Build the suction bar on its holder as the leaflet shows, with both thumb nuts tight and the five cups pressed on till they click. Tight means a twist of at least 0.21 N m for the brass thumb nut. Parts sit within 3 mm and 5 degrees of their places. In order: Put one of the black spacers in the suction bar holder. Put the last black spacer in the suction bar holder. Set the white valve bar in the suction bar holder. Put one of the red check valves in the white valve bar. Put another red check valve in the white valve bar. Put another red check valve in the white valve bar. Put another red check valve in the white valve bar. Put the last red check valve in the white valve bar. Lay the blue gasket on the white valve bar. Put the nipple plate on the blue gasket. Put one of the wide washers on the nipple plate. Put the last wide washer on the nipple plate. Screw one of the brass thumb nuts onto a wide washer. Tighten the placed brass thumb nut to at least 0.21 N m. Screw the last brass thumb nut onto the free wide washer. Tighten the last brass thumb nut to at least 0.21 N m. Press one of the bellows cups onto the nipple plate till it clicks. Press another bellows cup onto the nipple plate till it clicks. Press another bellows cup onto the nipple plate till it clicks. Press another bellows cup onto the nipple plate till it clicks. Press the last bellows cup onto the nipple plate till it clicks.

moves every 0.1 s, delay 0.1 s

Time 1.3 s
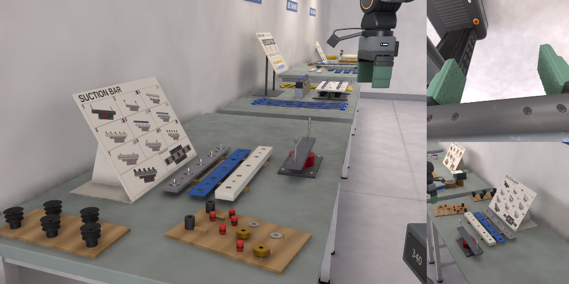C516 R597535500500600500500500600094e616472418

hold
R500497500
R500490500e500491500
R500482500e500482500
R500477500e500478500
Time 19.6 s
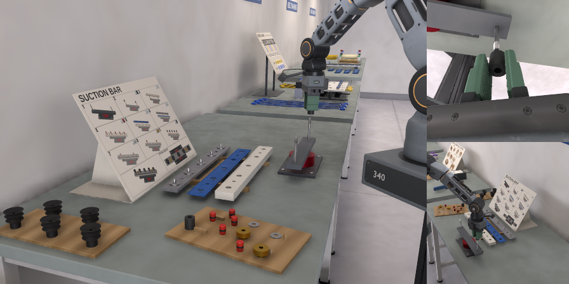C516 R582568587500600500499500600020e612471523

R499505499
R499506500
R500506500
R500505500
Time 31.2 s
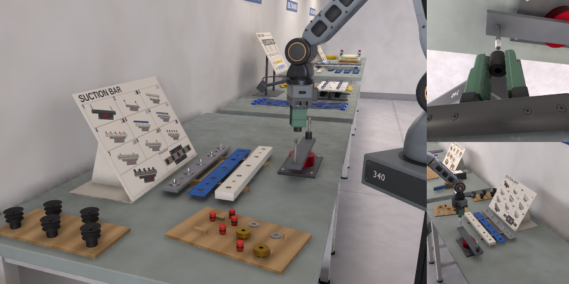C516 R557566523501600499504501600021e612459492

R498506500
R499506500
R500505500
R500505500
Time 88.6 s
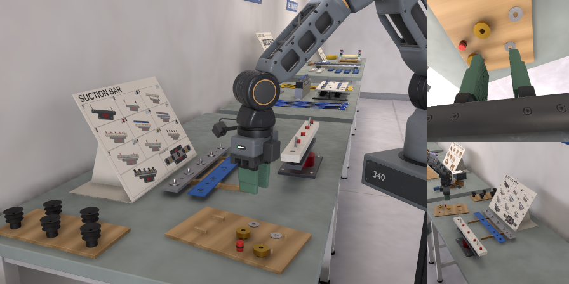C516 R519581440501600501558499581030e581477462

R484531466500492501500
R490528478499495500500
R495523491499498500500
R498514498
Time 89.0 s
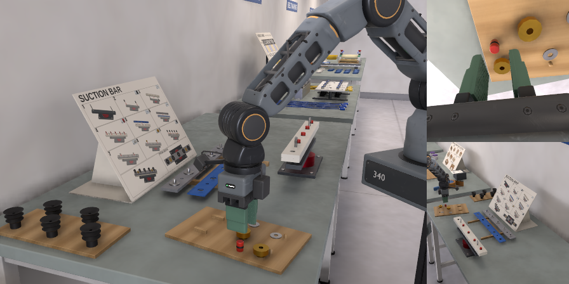C516 R513593425501600501548499587030e573490453

hold
hold
hold
hold
R500506501
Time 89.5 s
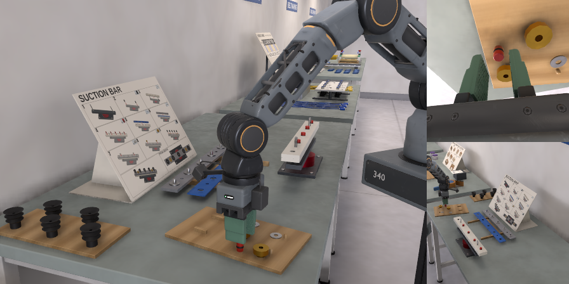C516 R513597425501600500548499588030e571492452

R500511502
R499511501
R499509500
R500505500
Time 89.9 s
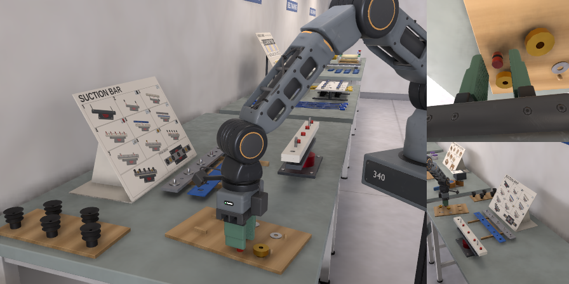C516 R512600425501600500548499588030e570494452

hold
hold
R500500500500500500470
hold
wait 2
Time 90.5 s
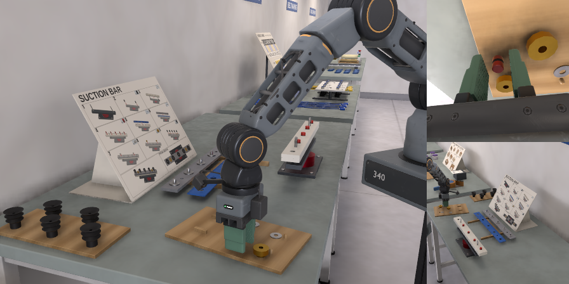C516 R512602425501600500548499588030e570495452

hold
hold
hold
hold
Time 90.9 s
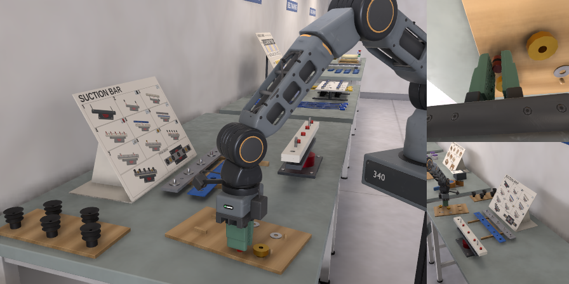C516 R512602425501600500548499588012e570495452

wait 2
R500488501
R502475504
R508470517
R515473531
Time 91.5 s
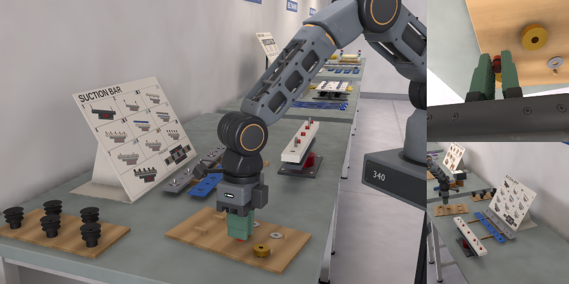C516 R513595427500600500548500588012e572492453

R518477540
R520480544
R521482545
R521482546
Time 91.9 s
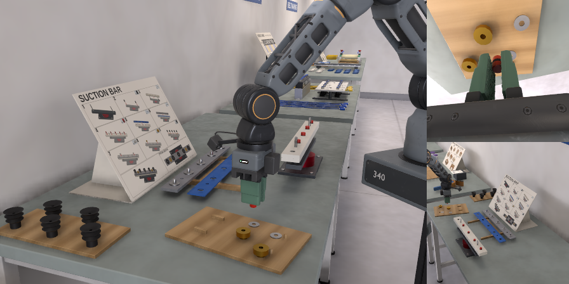C516 R521585444500600500548500588012e579479462

R521481545
R521481545501499500500
R521481545
R521481545
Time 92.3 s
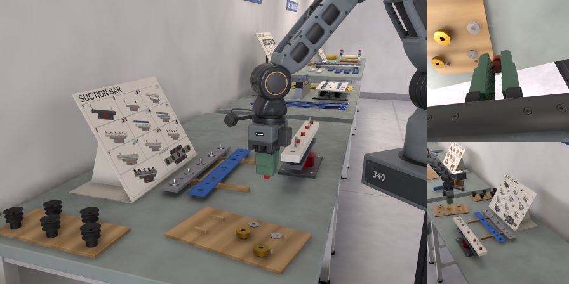C516 R530577463500600500548500588012e589469473

R520483545500500499500
R520485545
R521487547
R522490547
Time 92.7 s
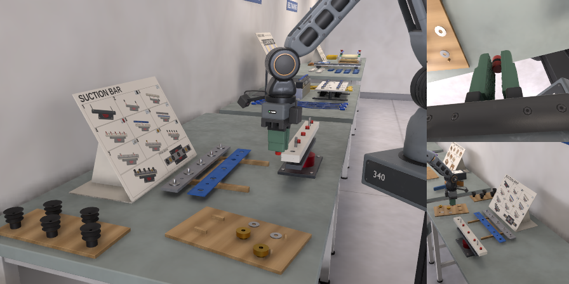C516 R539570483500600499547500588012e600462481

R522495548
R522500548
R521506545
R519511541
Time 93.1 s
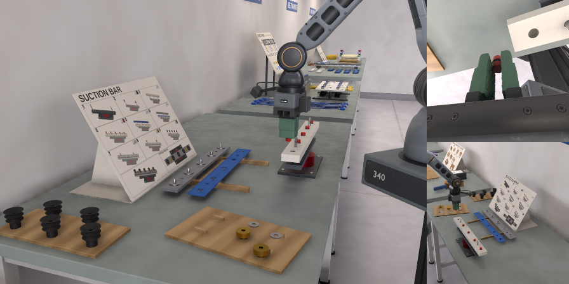C516 R550569505500600499548501588012e608460488

R511515527501499500500
R505517512
R501512504
R500505501
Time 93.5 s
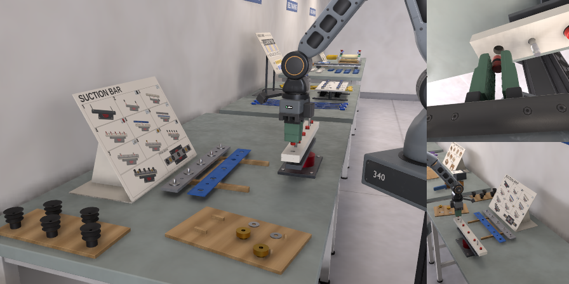C516 R553574512500600500547500588012e606461491

hold
hold
R500501500
R500503500
R500505500
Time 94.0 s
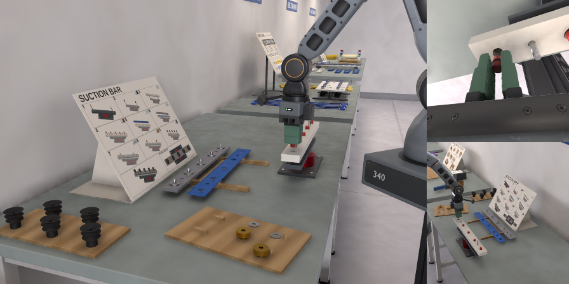C516 R553575513500600500547500588012e605461492

R500506500
R500506500
R500506500
R500506500
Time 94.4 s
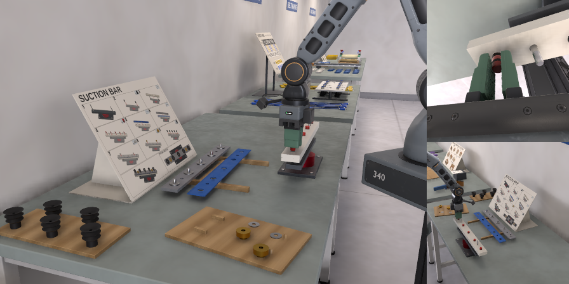C516 R553578513500600500547500588012e603462492

R500505500
R500505500
R500505500
R500504500
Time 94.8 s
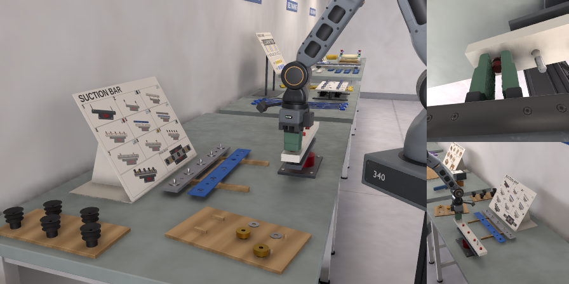C516 R553580513500600500547500588012e601463493

hold
hold
R500500500500500500515
R500500500500500500512
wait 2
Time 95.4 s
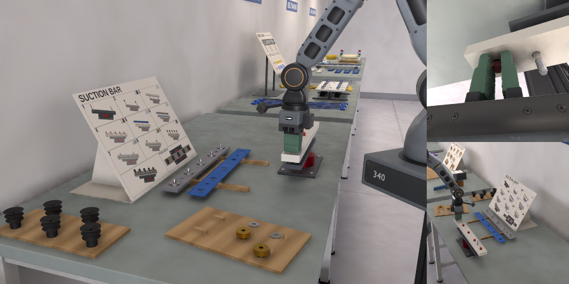C516 R553581513500600500547500588012e601463493

hold
hold
hold
hold
R499488500
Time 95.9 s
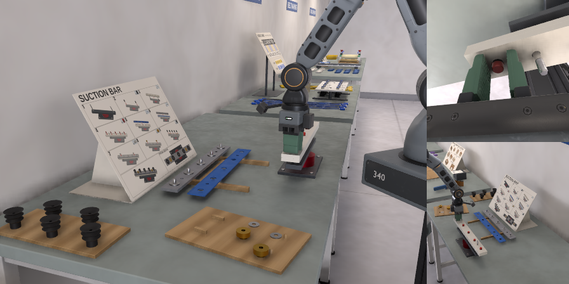C516 R553581513500600500547500588024e601463493

R498476501500501500540
R492473505500508500540
R482478511500516500540
R468490518500525500540
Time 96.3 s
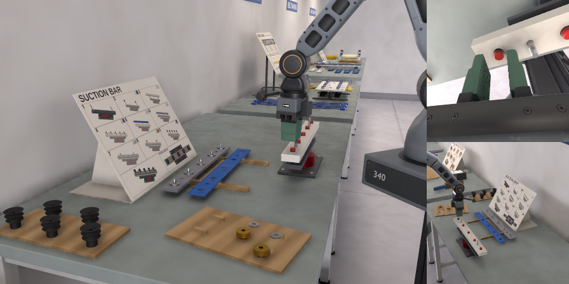C516 R550572514500600500554500584030e605461492

R460502523500532499532
R459510524500535499500
R461514523500536500500
R464517521500536501500
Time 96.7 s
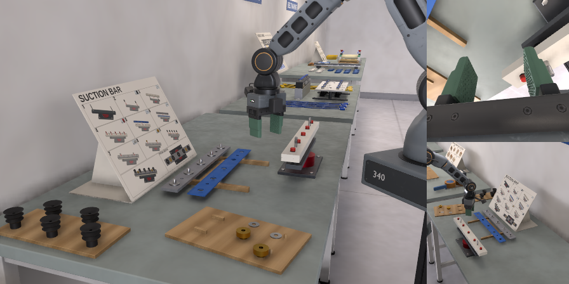C516 R534573524501600500587499550065e595467497

R464520521500536501500
R461523522501537501500
R461524522501536500500
R467525519500532500500
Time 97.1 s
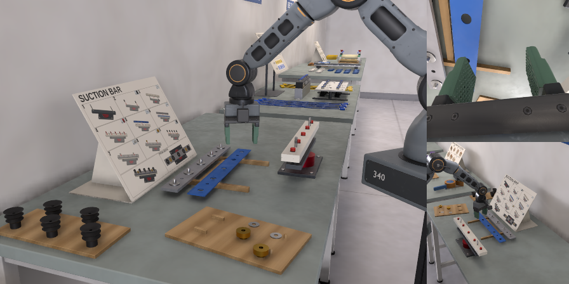C516 R518582533501600500600499497066e581478504

R474525516500527501500
R484524510501516501500
R492521504501506501500
R497513501
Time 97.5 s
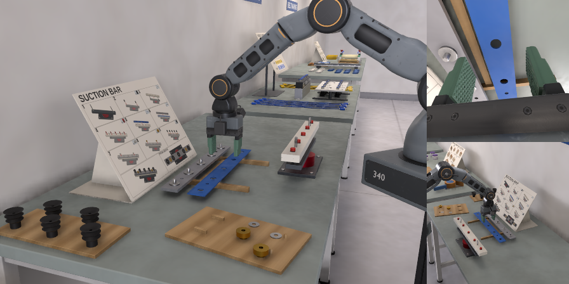C516 R508592539501600500594499466066e571492509

hold
hold
hold
R501507500
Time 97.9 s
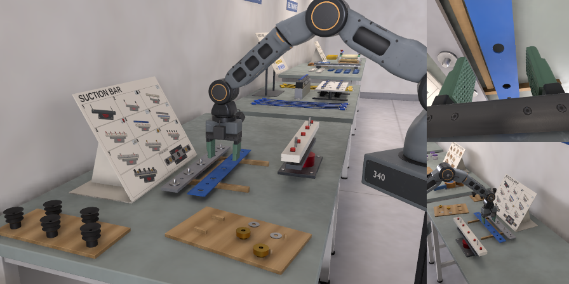C516 R508594539501600500594500465066e570494509

R501513501
R501516501
R500515500
R500513499
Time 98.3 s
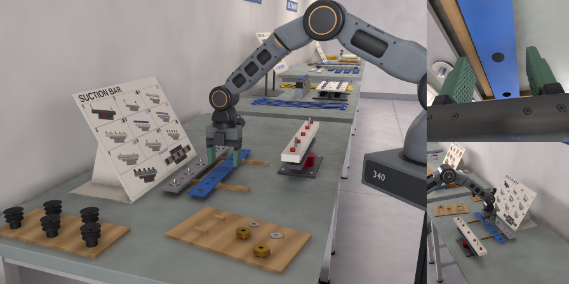C516 R508600539501600500594500465066e569497510

R500511500
R500506500
R500502500
hold
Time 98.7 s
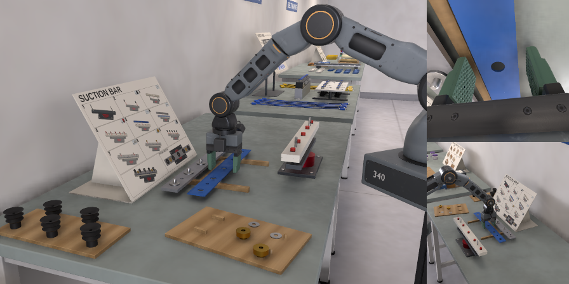C516 R508604539500600500594500466066e567499511

R500500500500499500460
R500500500500499500460
R500500500500500500460
R500500500500500500460
R500500500500500500460
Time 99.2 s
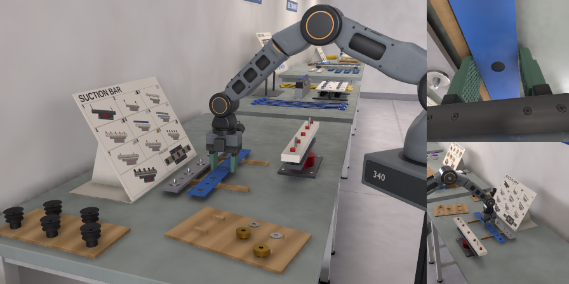C516 R508604539500600500594500466048e567499511

R500500500500500500490
R500500500500500500490
R500500500500500500490
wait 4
R500489500
R500477500
R501467500
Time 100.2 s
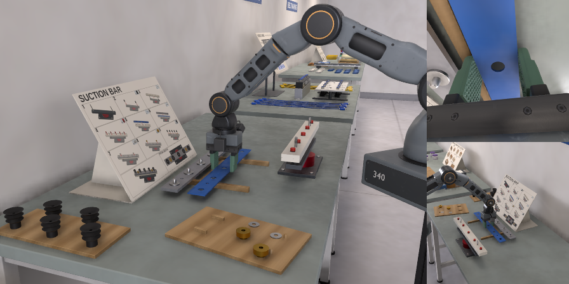C516 R508602539501600500594500466048e568498510

R503461501
R512458503
R522458505
R533465508
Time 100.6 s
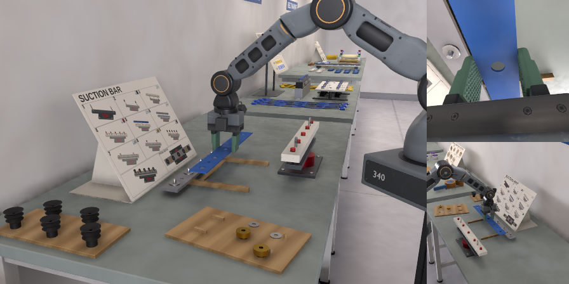C516 R510586540500600500594500466048e574488509

R541474511
R546480512
R547482512
R548484512
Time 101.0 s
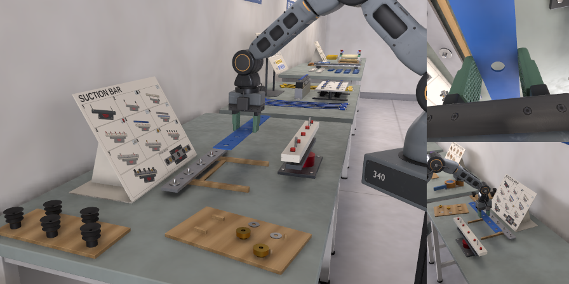C516 R527574544500600500594500466048e587475507

R547487512
R547490512
R546494512
R546498513
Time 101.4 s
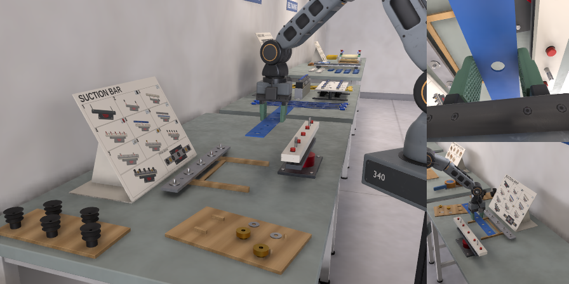C516 R549567549500600500594500466048e603465506

R544502513
R536506510
R525509507
R515512504
